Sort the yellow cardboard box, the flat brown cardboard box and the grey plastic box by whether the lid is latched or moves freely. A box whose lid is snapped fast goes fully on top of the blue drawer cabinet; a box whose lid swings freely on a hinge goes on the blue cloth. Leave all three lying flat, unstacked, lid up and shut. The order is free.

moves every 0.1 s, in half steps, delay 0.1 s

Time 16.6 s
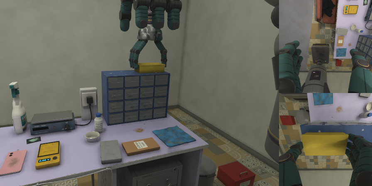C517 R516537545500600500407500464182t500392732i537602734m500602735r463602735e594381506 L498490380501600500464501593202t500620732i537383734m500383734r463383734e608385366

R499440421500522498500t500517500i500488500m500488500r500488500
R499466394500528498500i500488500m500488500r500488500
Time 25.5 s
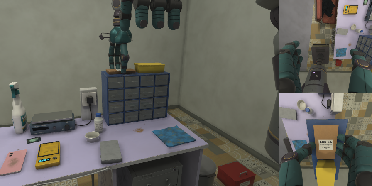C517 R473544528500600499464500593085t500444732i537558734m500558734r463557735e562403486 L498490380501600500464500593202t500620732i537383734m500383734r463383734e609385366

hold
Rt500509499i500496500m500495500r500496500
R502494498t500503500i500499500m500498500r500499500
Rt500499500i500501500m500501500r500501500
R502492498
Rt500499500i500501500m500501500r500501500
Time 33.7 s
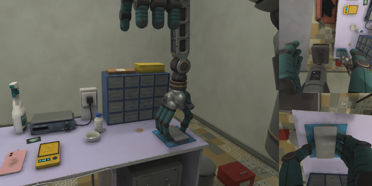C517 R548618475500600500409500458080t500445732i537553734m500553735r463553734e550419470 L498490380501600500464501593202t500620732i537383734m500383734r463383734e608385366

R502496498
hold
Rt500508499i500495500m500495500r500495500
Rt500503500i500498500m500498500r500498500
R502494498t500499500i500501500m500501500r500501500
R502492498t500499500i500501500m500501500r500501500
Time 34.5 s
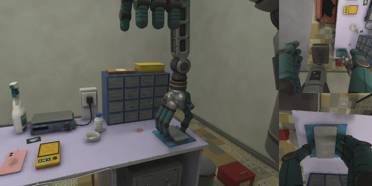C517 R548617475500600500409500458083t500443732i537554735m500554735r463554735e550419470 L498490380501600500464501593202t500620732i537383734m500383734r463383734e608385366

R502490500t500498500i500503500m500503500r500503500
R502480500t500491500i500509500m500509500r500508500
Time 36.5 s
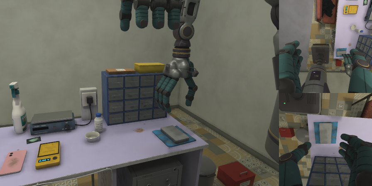C517 R549579475499600500409500458121t500425732i537573735m500573735r463573735e576384476 L498490380501600500464500593202t500620732i537383734m500383734r463383734e608385366

hold
hold
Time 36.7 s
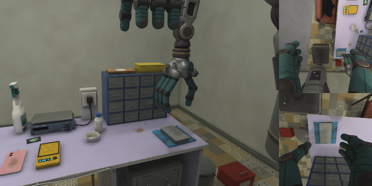C517 R549579475499600500409500458121t500425732i537573735m500573735r463573735e576384476 L498490380501600500464501593202t500620732i537383734m500383734r463383734e608385366

hold
hold
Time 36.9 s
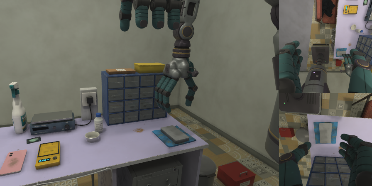C517 R549579475499600500409500458121t500425732i537573735m500573735r463573735e576384476 L498490380501600500464501593202t500620732i537383734m500383734r463383734e608385366

hold
hold
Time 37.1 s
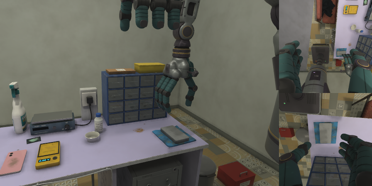C517 R549579475499600500409500458121t500425732i537573735m500573735r463573735e576384476 L498490380501600500464501593202t500620732i537383734m500383734r463383734e608385366

done
